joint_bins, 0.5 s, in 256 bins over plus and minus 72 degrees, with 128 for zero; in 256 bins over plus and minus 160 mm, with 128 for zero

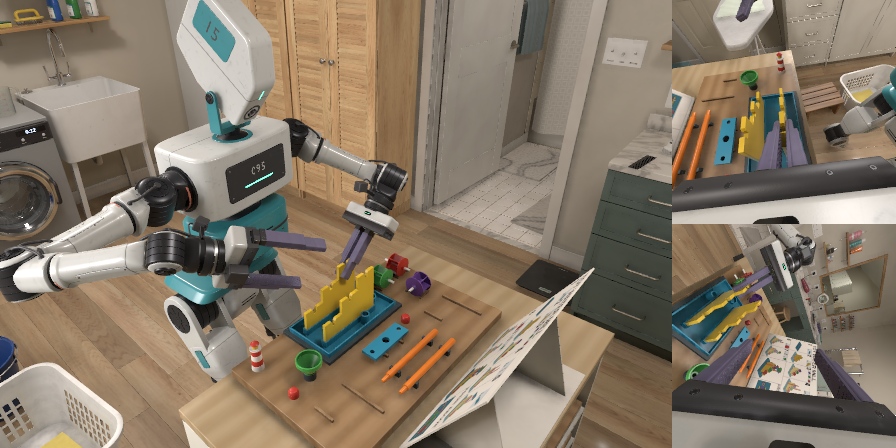R joints 60 87 -46 119 -47 42 -107, 472 -211 289, 51 79 -35, 50 7 86, 112. L joints 59 30 -50 105 -87 80 -33, 421 -23 135, -9 -70 -70, -99 12 0, 8. Torso joints 323. Camera 987 -792 832, -52 69 -51, 81 59 -3

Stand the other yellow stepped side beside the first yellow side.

128 128 128 128 128 128 128 224 128 128 128 128 128 128 128 47 128
